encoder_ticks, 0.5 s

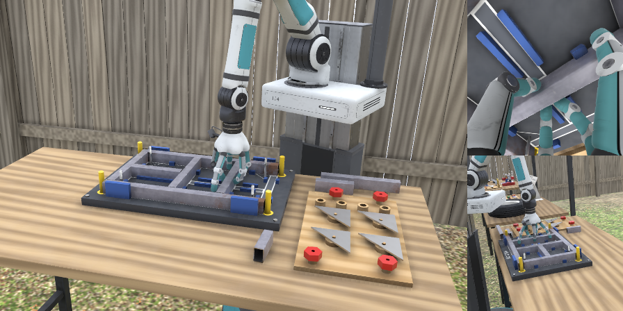R joints 12 30 139 2 10 -127, 380 -67 33, 1 0 -100, -38 92 0, 27, tips 0 -23 147, 90 -29 144, 12 17 145, -10 17 147, -89 -29 145. Torso joints 796. Base. Camera 1429 699 597, -76 -55 -35, -59 81 2
2188,2390,3634,2073,2160,602,27,0,-23,147,90,-29,144,12,17,145,-10,17,147,-89,-29,145,796,0,0,2048

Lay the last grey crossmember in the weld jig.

2172,2281,3656,2047,2248,650,43,0,-29,147,112,-36,130,17,23,146,-17,24,147,-112,-36,130,796,0,0,2048
